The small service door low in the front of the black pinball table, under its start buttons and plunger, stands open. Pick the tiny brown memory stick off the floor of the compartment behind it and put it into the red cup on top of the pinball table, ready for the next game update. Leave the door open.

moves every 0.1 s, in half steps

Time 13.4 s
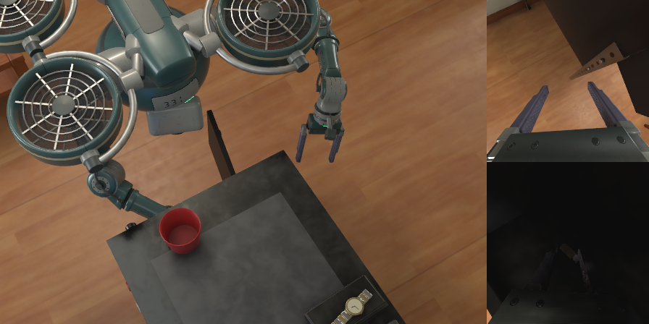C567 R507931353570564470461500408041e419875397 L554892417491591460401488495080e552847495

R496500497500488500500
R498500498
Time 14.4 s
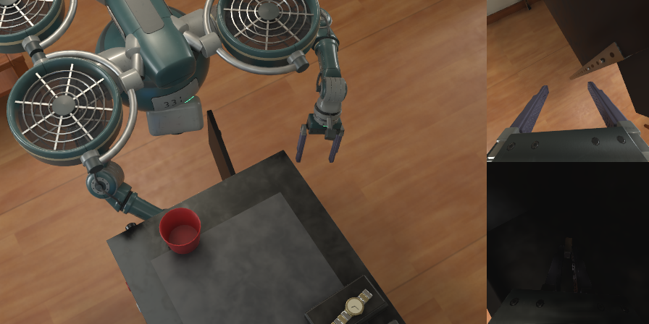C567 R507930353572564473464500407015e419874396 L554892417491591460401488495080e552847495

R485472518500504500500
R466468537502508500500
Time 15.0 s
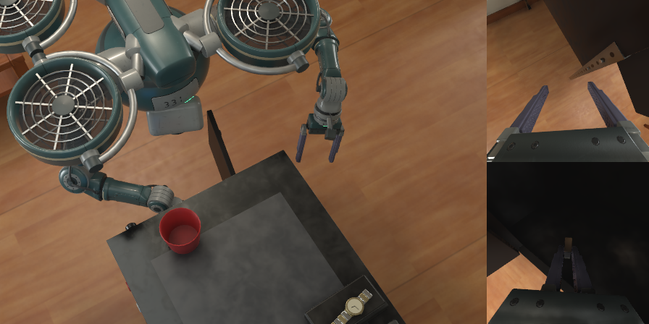C567 R492922368567566467453503412015e400880402 L554892417491591461401488495080e552847494

R440484547507510505500
R445480542511510508500
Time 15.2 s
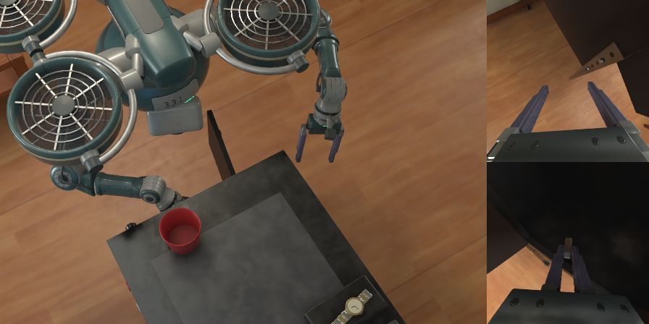C567 R486921372565568466450504414015e394880404 L554892417491591461401488495080e552847494

R443476542512510512500
R435468545515512519500
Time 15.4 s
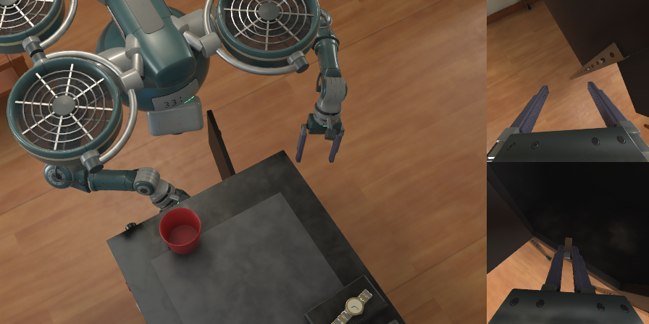C567 R480918376560572466446506416015e390880405 L554892417491591461401488495080e552847495

R428462546519512523500
R433460542520512525500
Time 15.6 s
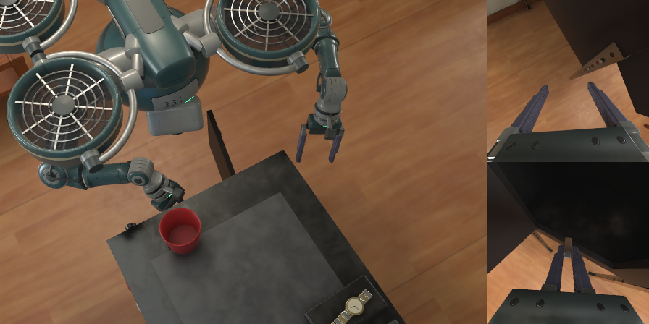C567 R472913381553579469442507419015e387878404 L554892417491591460401488495080e552847495

R444464536519510523500
R460470526515508519500
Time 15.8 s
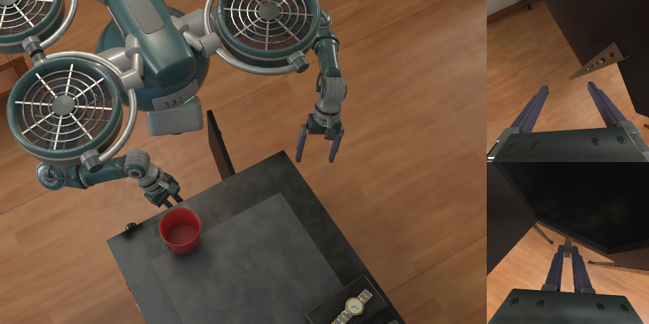C567 R467910384546584472438507422015e387877403 L554892417491591460401488495080e552847495

R471480518512506514500
R485490508
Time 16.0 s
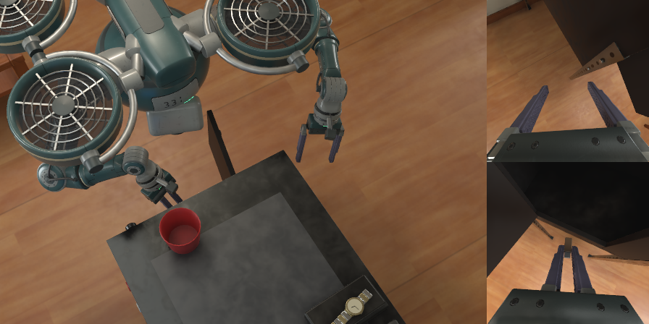C567 R465908385542587474436507423015e387876401 L554892417491591460401488495080e552847495

R495498503
hold
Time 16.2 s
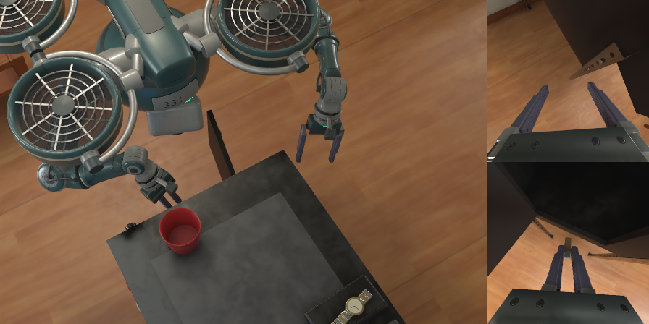C567 R464908386542587474436507423015e388876401 L554892417491591460401488495080e552847495

hold
R500498500 L500498500
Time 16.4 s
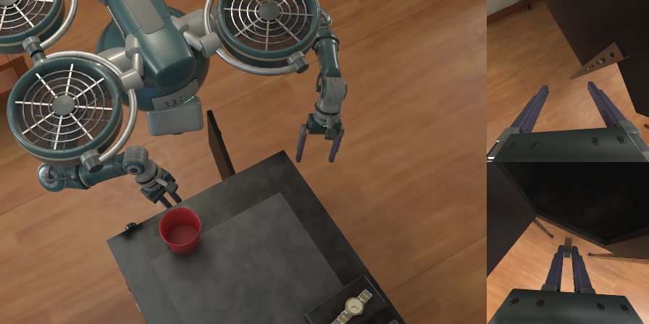C567 R464908386541587474436507423015e388876401 L554892417491591460401488495080e552847495

R500492500e499488496 L500492500e500492500
R500484500e499480496 L500484500e500482500
